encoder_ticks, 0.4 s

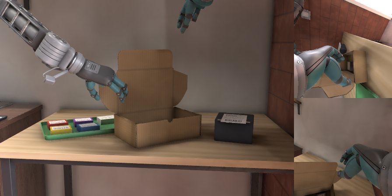R joints -2 44 -48 140 14 -44 37, 306 0 1150, 5 45 -89, 78 54 32, 30, tips 15 24 124, 24 69 125, 6 69 125, -10 40 66. L joints -34 51 -67 113 88 45 -129, 86 130 932, 65 16 -74, -31 95 -7, 70, tips 15 -4 124, 24 -90 125, 6 -89 125, -10 -40 66. Torso joints 618. Base. Camera -621 -518 1095, 80 57 -17, 58 -81 0
2028,2554,1506,3639,2213,1546,2468,30,15,24,124,24,69,125,6,69,125,-10,40,66,1667,2623,1280,3328,3048,2556,586,70,15,-4,124,24,-90,125,6,-89,125,-10,-40,66,618,0,0,2048

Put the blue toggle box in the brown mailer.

2028,2554,1506,3639,2213,1545,2468,30,15,24,124,24,69,125,6,68,125,-10,40,66,1718,2801,1205,3307,2796,2502,824,70,15,-4,124,24,-90,125,6,-89,125,-10,-41,66,618,0,0,2048
